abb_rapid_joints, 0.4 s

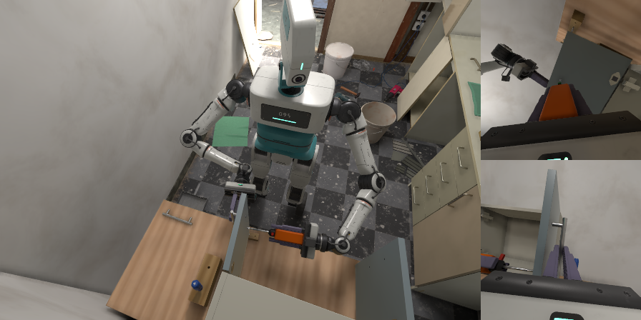R joints 55 37 -96 113 -55 -76 -74, 567 -86 259, 96 16 24, 16 -99 1, 11. L joints 44 35 -49 66 -33 65 113, 559 71 198, 12 -99 1, 86 10 -50, 42. Torso joints 397. Base. Camera 877 104 1187, -51 -23 -83, -32 94 -6
T_ROB_R: MoveAbsJ [55.3,37.3,-95.8,113.4,-54.8,-76.2,-73.7], vmax, fine, tool0;
T_ROB_R: g_MoveTo 11.2;
T_ROB_L: MoveAbsJ [44.2,35.3,-49.0,65.5,-33.1,64.6,112.7], vmax, fine, tool0;
T_ROB_L: g_MoveTo 41.9;
Set_torso [396.8];
Set_base [0.0,0.0,0.0];

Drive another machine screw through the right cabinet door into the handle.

T_ROB_R: MoveAbsJ [54.6,35.9,-95.9,110.1,-58.2,-76.5,-71.2], vmax, fine, tool0;
T_ROB_R: g_MoveTo 0.1;
T_ROB_L: MoveAbsJ [44.4,35.3,-49.2,65.4,-33.2,64.7,112.8], vmax, fine, tool0;
T_ROB_L: g_MoveTo 31.9;
Set_base [-0.1,-0.1,0.0];
